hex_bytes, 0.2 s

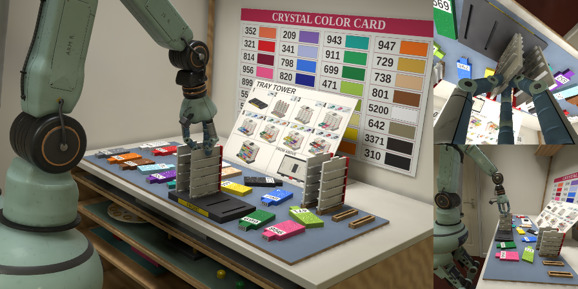R -13 375 1330, 19 97 16, -66 0 75, 0, tips 0 -12 145, 5 4 144, -5 4 145. Base. Camera 527, 1 26 97, 100 -5 0

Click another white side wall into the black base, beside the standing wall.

81380483B800800800C52800800800800800800800800800800800800
